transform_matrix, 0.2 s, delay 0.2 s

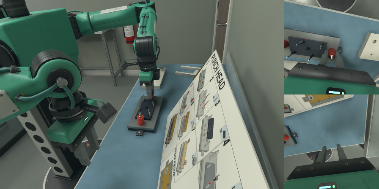R 477 -361 133, -1 -1 -100, -1 -100 1, 35. L 529 26 48, -1 1 -100, 1 100 1, 24. Base. Camera 708 -582 454, -29 79 -54, 96 26 -13
right matrix: 1.000 -0.011 -0.006 0.477 -0.011 -1.000 -0.007 -0.361 -0.005 0.007 -1.000 0.133; gripper: 0.035
left matrix: -1.000 0.010 -0.007 0.529 0.010 1.000 0.006 0.026 0.007 0.006 -1.000 0.048; gripper: 0.024
base: 0.000 0.000 0.000

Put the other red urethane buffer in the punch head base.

right matrix: 1.000 -0.011 -0.006 0.477 -0.011 -1.000 -0.007 -0.362 -0.005 0.007 -1.000 0.133
left matrix: -1.000 0.010 -0.008 0.530 0.010 1.000 0.007 0.026 0.008 0.007 -1.000 0.046; gripper: 0.035
